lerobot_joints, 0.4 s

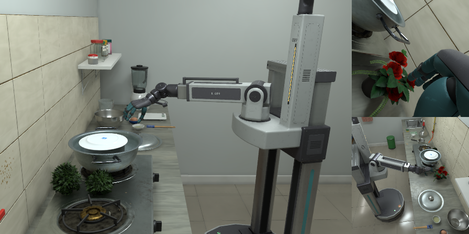R joints 35 86 34 53 -53 -86, 638 -252 229, 41 -8 -91, 84 43 34, 68, tips 15 6 122, 21 89 123, 4 89 123, -12 89 120, -28 90 104. Torso joints 714. Base. Camera 920 1499 756, -27 -92 -28, -96 28 3
{"j1.pos": 35.3, "j2.pos": 85.8, "j3.pos": 34.4, "j4.pos": 53.2, "j5.pos": -52.9, "j6.pos": -85.6, "grip.pos": 73, "thumb_x.pos": 14.8, "thumb_y.pos": 6.0, "thumb_z.pos": 121.9, "index_x.pos": 20.8, "index_y.pos": 88.7, "index_z.pos": 122.8, "middle_x.pos": 3.9, "middle_y.pos": 89.0, "middle_z.pos": 122.8, "ring_x.pos": -12.3, "ring_y.pos": 89.4, "ring_z.pos": 119.5, "little_x.pos": -27.6, "little_y.pos": 90.2, "little_z.pos": 103.8, "t1.pos": 713.8, "forward.pos": 0.0, "left.pos": 0.0, "turn_left.pos": 0.0}

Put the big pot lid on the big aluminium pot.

{"j1.pos": 41.2, "j2.pos": 83.2, "j3.pos": 51.7, "j4.pos": 46.9, "j5.pos": -49.7, "j6.pos": -86.7, "grip.pos": 73, "thumb_x.pos": 14.9, "thumb_y.pos": 6.1, "thumb_z.pos": 121.9, "index_x.pos": 20.7, "index_y.pos": 88.7, "index_z.pos": 123.1, "middle_x.pos": 3.9, "middle_y.pos": 89.3, "middle_z.pos": 122.8, "ring_x.pos": -12.3, "ring_y.pos": 89.6, "ring_z.pos": 119.5, "little_x.pos": -27.6, "little_y.pos": 90.4, "little_z.pos": 103.7, "t1.pos": 713.8, "forward.pos": 0.1, "left.pos": -0.1, "turn_left.pos": 0.0}
